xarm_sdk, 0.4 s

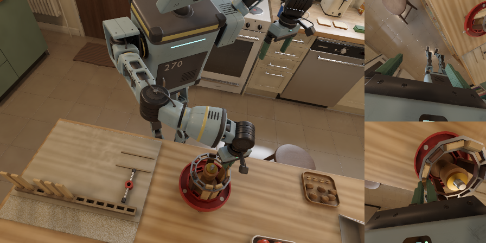R 582 -66 214, 0 0 -100, -18 -98 0, 9. L 351 251 495, 0 0 -100, 0 -100 0, 110. Base. Camera 799 -477 986, -49 36 -79, 50 86 9
right.set_servo_cartesian([582.4, -66.2, 214.4, 180.0, 0.3, -10.2])
right.set_gripper_position(69)
left.set_servo_cartesian([350.8, 250.7, 494.8, 180.0, 0.0, 0.1])
left.set_gripper_position(850)
base.move(0.0, 0.0, 0.0)

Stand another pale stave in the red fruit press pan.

right.set_servo_cartesian([582.4, -66.2, 210.4, 180.0, 0.3, -10.2])
right.set_gripper_position(224)
left.set_servo_cartesian([351.8, 250.7, 494.8, 180.0, 0.0, 0.1])
base.move(0.1, 0.0, 0.0)
